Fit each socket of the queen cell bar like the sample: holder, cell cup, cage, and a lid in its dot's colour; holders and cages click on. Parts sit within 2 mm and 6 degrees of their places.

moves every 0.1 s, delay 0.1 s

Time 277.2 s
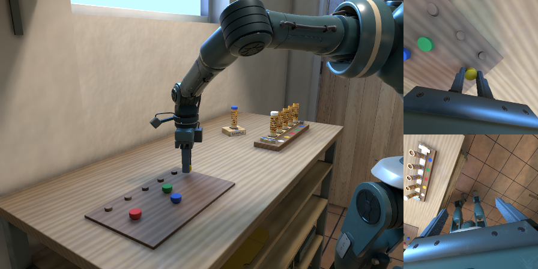C517 R662508539499600500600501510110e732472518 L487591460500600500510500600026e517497404

L528480536
L532484539
L535486541
L535487540e488507524
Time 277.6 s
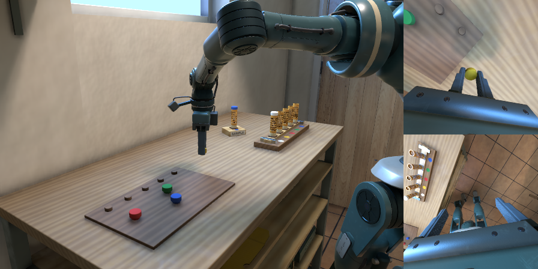C517 R662508539500600500600501510110e732472518 L499583475500600500510500600026e515496407

L535487540e488509525
L535486540
L536487539
L536487539
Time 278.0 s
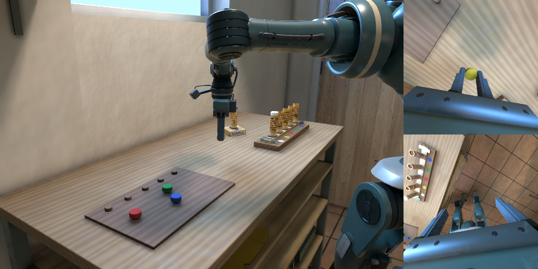C517 R662508539499600500600501510110e732473518 L514577492499600500509500600026e510499418

L536487538
L537486538
L537486538
L538487538
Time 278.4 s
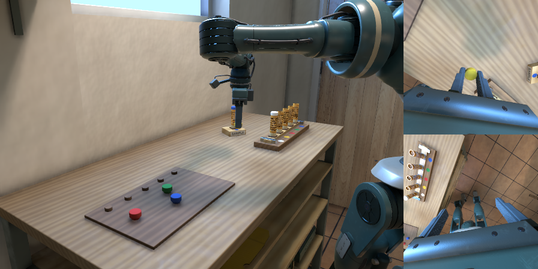C517 R662508539499600500600501510110e732472518 L528572506499600500509500600026e506502435

L538487537500500499500
L538487537e504501551
L538486537e508498551
L538486536
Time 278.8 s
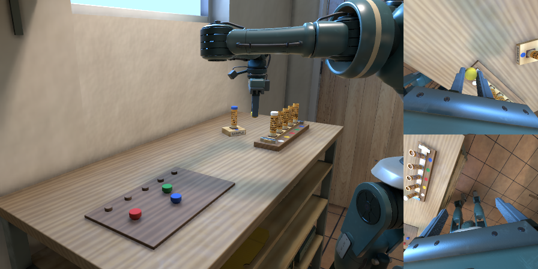C517 R662508539500600500600500510110e732472518 L546566523500600500509500600026e507504456

L539487535
L539487535
L539490535
L537495532
